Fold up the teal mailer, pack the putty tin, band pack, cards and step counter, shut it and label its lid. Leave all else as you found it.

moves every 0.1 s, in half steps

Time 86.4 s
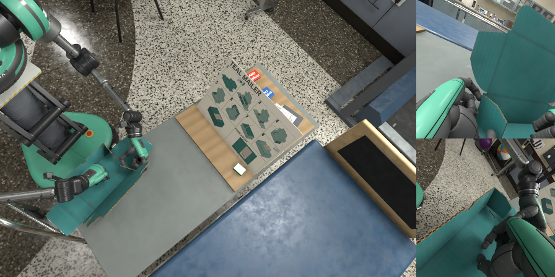C568 R421781310512599492544502590002t517536620i517561623m506545563r490543556l478542551e326724282 L451776320455547424414500552038t514491614i515417612m507457572r490460563l478460556e395753432

R500500500500500500500t500498499i500499500 Lt500516511i500486514m500500502l500500502
Lt501514505
hold
Lt500504499i500496500l500500501
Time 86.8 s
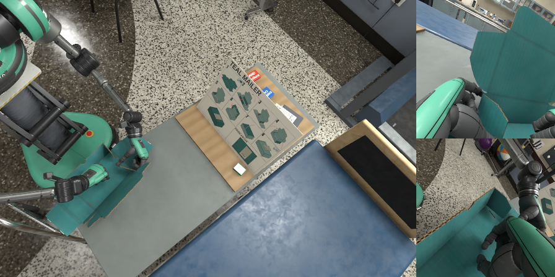C568 R421781310512599493544501590004t517534619i517561623m506545563r490543556l478542551e326724282 L451776320454547424414500552063t515508624i515403626m507457574r490460566l478460558e395753432

Lt500501500i500497500
Lt499499500
Lt500497500l501501501
hold
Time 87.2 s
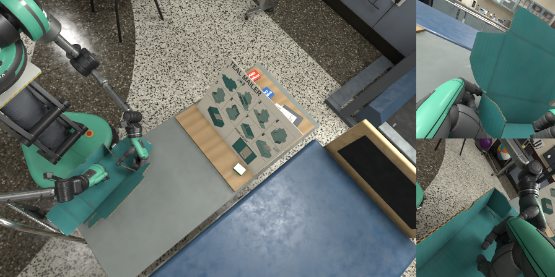C568 R421781310512599492544502590004t517534619i517561623m506545563r490543556l478542551e326724282 L451776320454547424414500552064t515508624i515400625m507457574r490460566l478460559e395752432

hold
hold
hold
hold
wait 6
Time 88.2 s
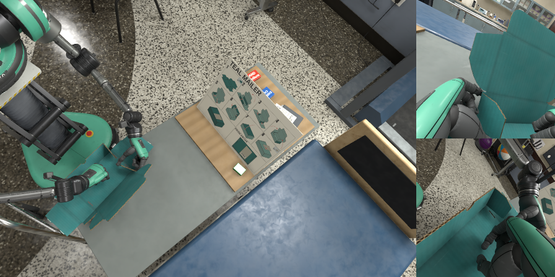C568 R421781310512599492544502590004t517534619i517560623m506545563r490543556l478542551e326724282 L451776320454547424414500552063t515506624i515400625m507457574r490460566l479461560e395752432

R497504497 L524494511
R496504496499500501500 L546488521503500500500
R497484497499502501500 L555484528
R500456500500502500500 L549484531t500499501
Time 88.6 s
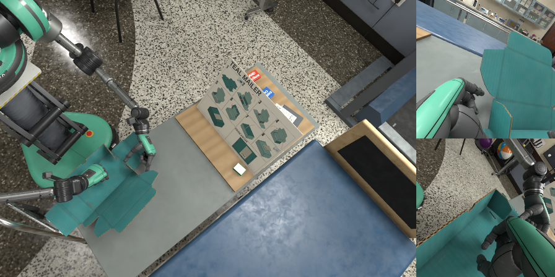C568 R421779310512599492544502590004t517534619i517560623m506545563r490543556l478542551e326724281 L460774324454548425414500552063t515507624i515400625m507457574r490460566l479461560e399750432

R500420500501502499500 L546480536
R492402494503506500500 L536476540502504496500
R469418474504526504500t498473501i498524494m500499511r500497510l501497508 L504460543512528478500
R444442453508548509500t498478495i499519486 L470448541525556462500
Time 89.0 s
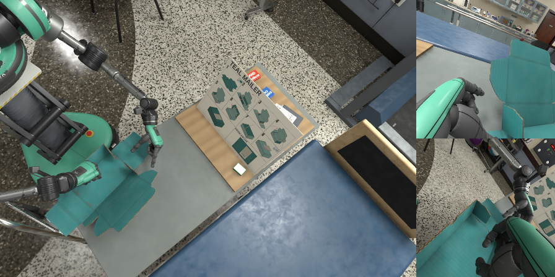C568 R417761306509599493556501583021t516522621i516572620m506543569r490541561l478540555e321718277 L463767333450557435422505563063t515506625i515400625m507457574r490460566l479461560e404747436

R425468441512564511500t499488490i499513491r500498508e397466467 L451442542531568453500
R422482441514566509500t500505497i500497500m500500501r500500501l501500501 L450446540531566453500
R449492462511542506500t500497497i500501497m500500501r500500501l500500501 L468468527518544470500
R482496486t500500494i500501498 L488488511
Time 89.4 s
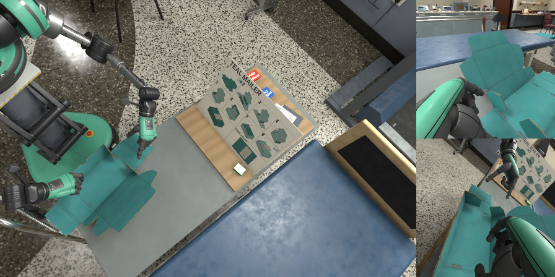C568 R403758297503600499582498557029t516516614i516576612m506543574r490540566l479539559e302712272 L455759341450579465453509588063t515506625i515400625m507457574r490460566l479461560e413739440

Rt499497493i500503494r500500501l500500501 L499500501503504500500
Rt500499496 L501500499
Rt500499499 L499500499500500500500
R499500501
